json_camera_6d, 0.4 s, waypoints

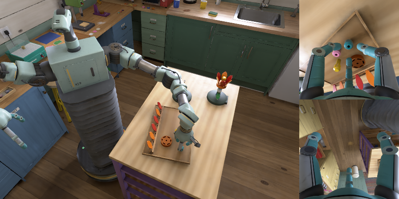R -551 146 750, 0 69 73, 89 -34 31, 142, tips 0 -82 147, 71 41 147, -71 41 147. L 178 247 1036, 0 69 73, -40 67 -63, 46, tips 0 31 147, 27 -16 147, -27 -15 147. Base. Camera 991, 0 -69 -73
{"right": {"position": [-0.551, 0.146, 0.750], "rotation": [-0.460, -0.645, 0.610, 0.888, -0.336, 0.314], "gripper": 0.142, "thumb": [0.000, -0.082, 0.147], "index": [0.071, 0.041, 0.147], "middle": [-0.071, 0.041, 0.147]}, "left": {"position": [0.178, 0.247, 1.036], "rotation": [0.918, 0.288, -0.273, -0.397, 0.667, -0.630], "gripper": 0.046, "thumb": [0.000, 0.031, 0.147], "index": [0.027, -0.016, 0.147], "middle": [-0.027, -0.015, 0.147]}, "base": [0.000, 0.000, 0.000]}

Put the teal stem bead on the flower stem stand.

{"right": {"position": [-0.551, 0.147, 0.750], "rotation": [-0.460, -0.644, 0.611, 0.888, -0.336, 0.314], "gripper": 0.142, "thumb": [0.000, -0.082, 0.147], "index": [0.071, 0.041, 0.147], "middle": [-0.071, 0.041, 0.147]}, "left": {"position": [0.180, 0.275, 1.065], "rotation": [0.918, 0.287, -0.274, -0.397, 0.667, -0.631], "gripper": 0.046, "thumb": [0.000, 0.031, 0.147], "index": [0.027, -0.016, 0.147], "middle": [-0.027, -0.015, 0.147]}, "base": [0.000, 0.000, 0.000]}
